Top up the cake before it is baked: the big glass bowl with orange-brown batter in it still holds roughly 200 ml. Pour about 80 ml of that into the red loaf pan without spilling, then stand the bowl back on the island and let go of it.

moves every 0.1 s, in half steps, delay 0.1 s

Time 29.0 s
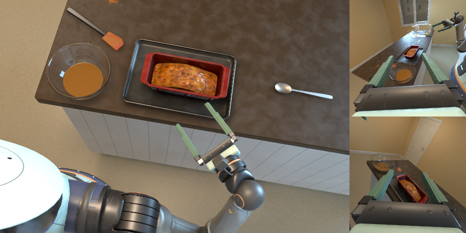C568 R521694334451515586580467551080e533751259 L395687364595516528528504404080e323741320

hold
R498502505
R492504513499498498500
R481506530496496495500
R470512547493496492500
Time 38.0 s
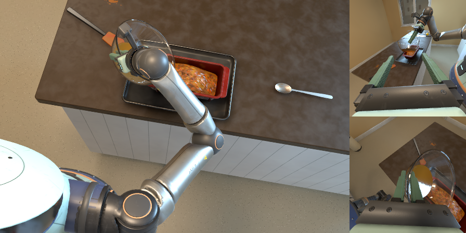C568 R475705385454570555584515552011e537719320 L395687364595516528528504404080e323742320

R601466503503514520500
R601466505504514522500
R598468501502512523500
R602470500502510525500e520506465
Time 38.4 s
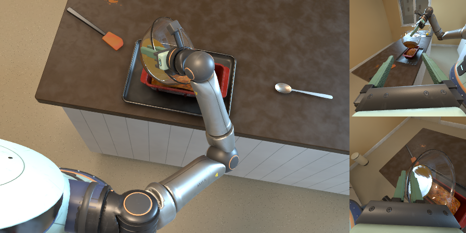C568 R497699386447560560584532543011e545720309 L395687364595516528528504404080e323741320

R599472499505508526500e515506469
R602472500504508530500e515504471
R603472498505508532500e513500476
R599476497505508532500
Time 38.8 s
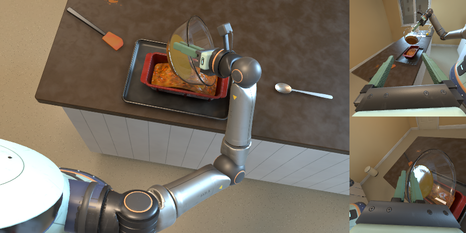C568 R519694386438547563577550539010e548722303 L395687364595516528528504404080e323741320

R594478495508506533500
R585482493508504535500
R572484494508502535500
R555488493506500536500
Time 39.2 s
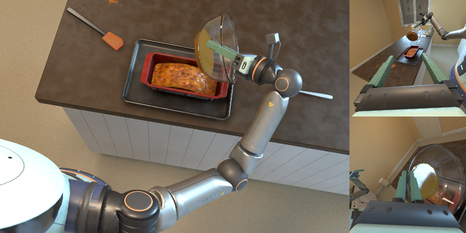C568 R539690385430526567563567539008e549722301 L395687364595516528528504404080e323741319

R538490493508498535500
R529490492508498535500
R525490493509498537500
R523492492510498539500e484526508
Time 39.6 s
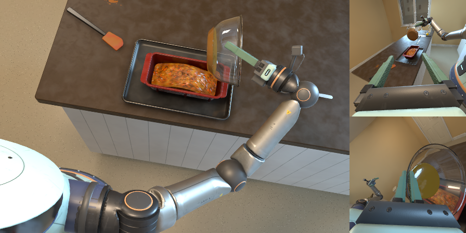C568 R548689383425504566542580543008e548725301 L395687365595516528528504404080e323741319

R521494493509498537500e482528509
R521496493509496537500e482524504
R521496493511496538500e482524502
R523496492511498538500e479526505
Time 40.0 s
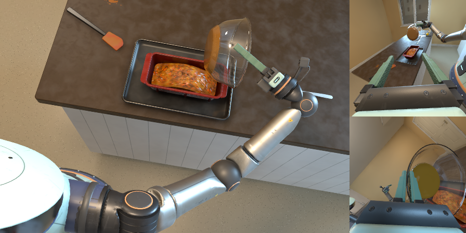C568 R553690382426481564519586547008e544730302 L395687365595516528528504404080e323741320

R523498492510498539500e475530507
R521500493510498539500e475530507
R521502495511498538500e470530506
R523504494511498538500e470528504
